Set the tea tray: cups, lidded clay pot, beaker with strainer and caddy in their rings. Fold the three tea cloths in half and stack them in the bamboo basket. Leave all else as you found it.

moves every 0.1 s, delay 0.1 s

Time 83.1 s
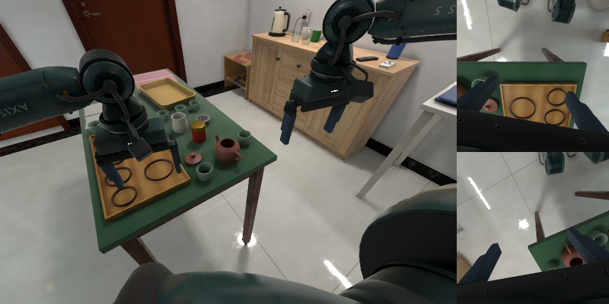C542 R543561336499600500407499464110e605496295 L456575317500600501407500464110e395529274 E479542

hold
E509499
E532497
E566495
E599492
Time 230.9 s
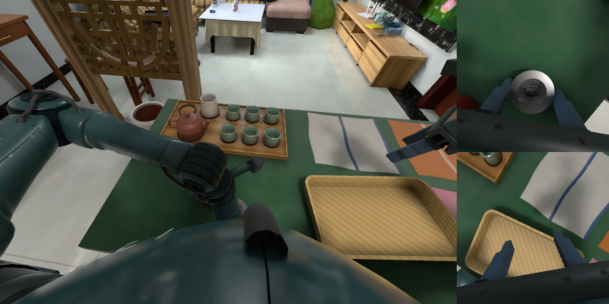C550 R590576312479594528580500559065e635542232 L505613293525597507528500404064e420557313 E508550

L500500500500500500497
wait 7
L500499500
L500497500
L500494500e502492502
L500492500e501492502
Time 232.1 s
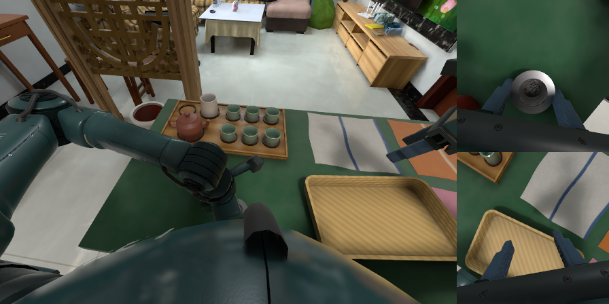C550 R590576312479594528580500559065e635542232 L505612293525597507528500404063e420555313 E508550

L500490500
L500489500
L500488500
L500488500501499501500
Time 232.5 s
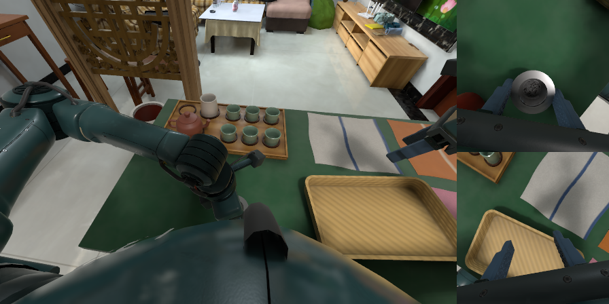C550 R591576312479594528580500559065e635542232 L505607293525597507528500404063e420553314 E508550

L501489500
L501491500500500500500
L500494500
L500496501
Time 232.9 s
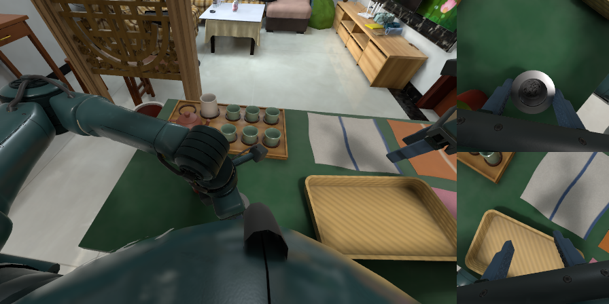C550 R590576312479594528580500559065e635542232 L505604293525597507528500404063e421551314 E508550

hold
hold
hold
L500498501
L500494502
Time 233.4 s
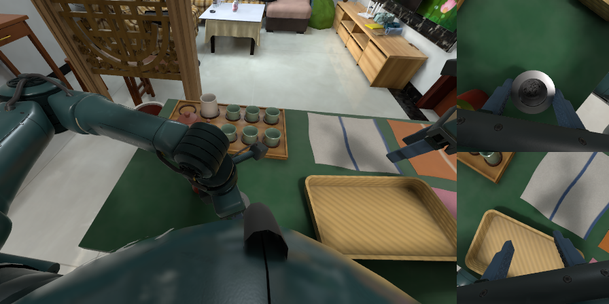C550 R591576312479594528580500559065e635542232 L505603294525597508528500404063e421550315 E508550

L501489505
L501485507
L501482510
L501479512
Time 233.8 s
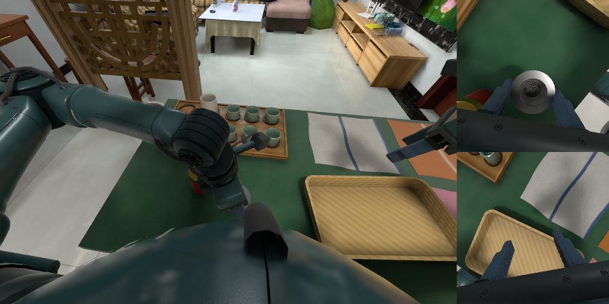C550 R591576312479594528580500559065e635542232 L505598296525597508528500404063e420548315 E508550

L501479515500498500500
L499480519500497500500
L497486525500495500500
L494491531500492500500
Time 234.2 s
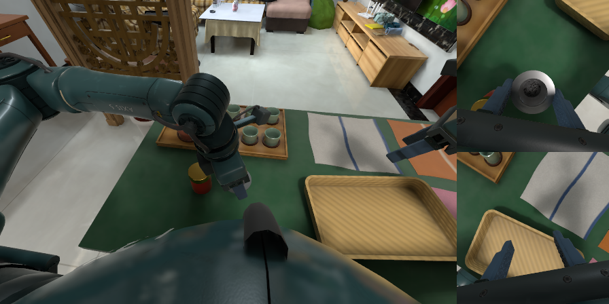C550 R590576312479594528580500559065e635542232 L505589303524597508531500405063e419543315 E508550

L492496534500490500500
L491498536500490500500
L491499536500490500500e489497496
Re500500501 L491499536501489500500e492496497
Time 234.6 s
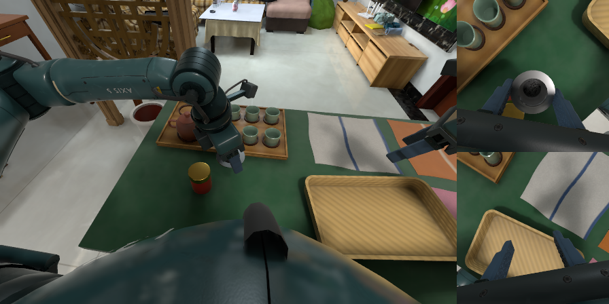C550 R591576312479594528580500559065e635541232 L501588319523597511546500411063e414542313 E508550

L490500536501489500500e495496498
L490500536500489500500e495500498
L491498536500490500500
L491499535501490500500
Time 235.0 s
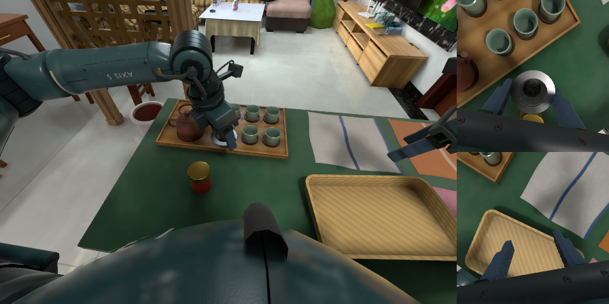C550 R590575312479594528580500559065e635542232 L497586333521597515558500418063e412540312 E508550

L491500535501490500500
L490499536501489500500
L491499536500489500500
L491499536500489500500
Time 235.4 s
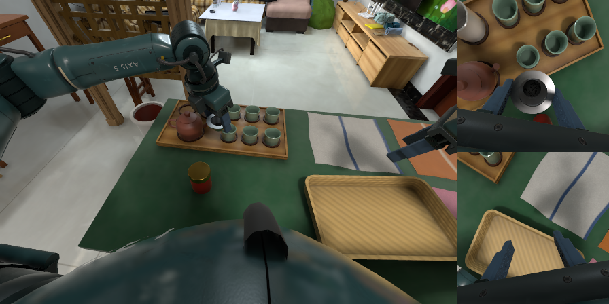C550 R590576312479594528580500559065e635542232 L493587348518597518570500428063e413541312 E508550

L491499536501490500500
L490499536501490500500
L490499535501490500500
L490499535501489500500
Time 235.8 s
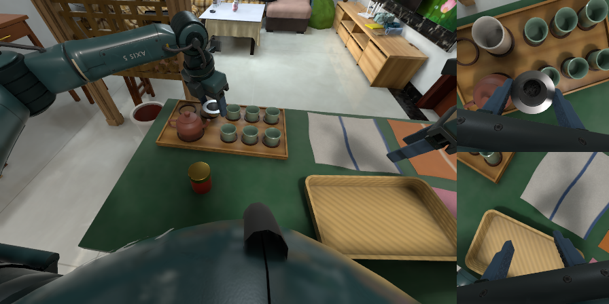C550 R591576312479594528580500559065e635542232 L489587365515597521581500441063e417540314 E508550

L491498536501489500500
L491499536500490500500
L491500534500490500500
L491501532501491500500
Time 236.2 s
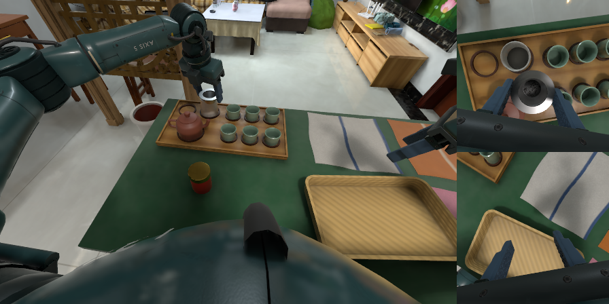C550 R591576312479594528580500559065e635542232 L485586380512597522589500454063e424540316 E508550

L493503528501493500500
L495506522501496500500
L498508516
L499508511
